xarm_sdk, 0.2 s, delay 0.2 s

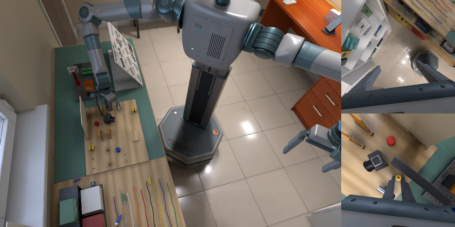R 417 -450 783, 7 -2 -100, -28 -96 0, 20. L 433 532 1218, 0 0 -100, 0 -100 0, 128. Base. Camera 930 214 1928, -49 -23 -84, -48 87 5
right.set_servo_cartesian([417.2, -450.4, 783.4, 180.0, -3.9, -16.3])
right.set_gripper_position(134)
left.set_servo_cartesian([433.3, 532.3, 1218.2, 179.9, 0.1, 0.0])
left.set_gripper_position(850)
base.move(0.0, 0.0, 0.0)

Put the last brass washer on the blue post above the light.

right.set_servo_cartesian([399.7, -469.4, 830.9, 179.9, -3.9, -16.0])
right.set_gripper_position(0)
left.set_servo_cartesian([433.4, 532.2, 1218.2, 180.0, 0.2, 0.0])
base.move(0.1, 0.1, 0.0)
